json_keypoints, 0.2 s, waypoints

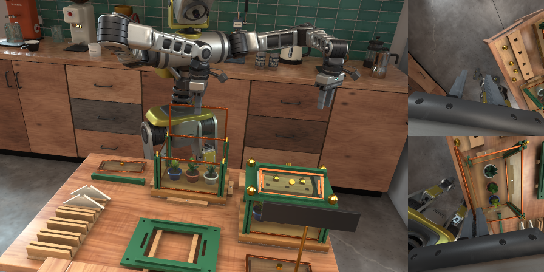R 275 -69 271, 0 0 -100, 82 -58 0, 4. L 419 391 280, 0 0 -100, 20 -98 0, 36. Base. Camera 1246 -579 735, -78 43 -46, 46 88 5
{"right": {"points": [275.1, -68.7, 390.7, 265.5, -61.6, 270.7, 284.8, -75.4, 270.7]}, "left": {"points": [419.7, 390.7, 400.3, 424.9, 363.1, 280.3, 413.9, 418.4, 280.3]}, "base": [0.0, 0.0, 0.000]}

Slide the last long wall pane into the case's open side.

{"right": {"points": [274.3, -69.3, 382.7, 266.3, -63.4, 262.7, 282.6, -75.0, 262.7]}, "left": {"points": [419.4, 390.7, 400.4, 424.7, 363.1, 280.3, 413.7, 418.5, 280.4]}}
